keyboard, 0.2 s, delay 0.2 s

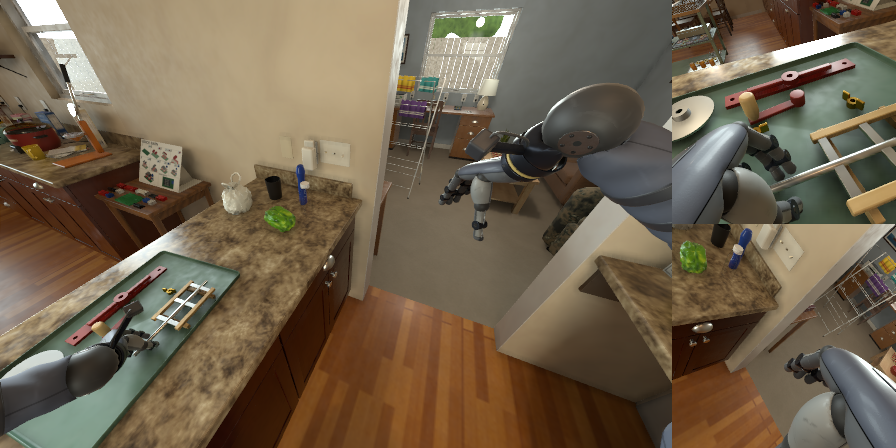R 246 256 362, 0 100 0, -12 0 99, 96, tips 15 -12 123, 21 106 124, 4 106 125, -13 107 122, -28 104 102. L -492 600 277, 13 90 41, 95 0 -31, 23, tips 15 -28 124, 24 -65 125, 6 -65 125, -10 -40 66, -22 -39 59. Base. Camera 1513, 0 61 79, 100 0 0

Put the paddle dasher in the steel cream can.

L> r1 x1 middle 0 3 -1
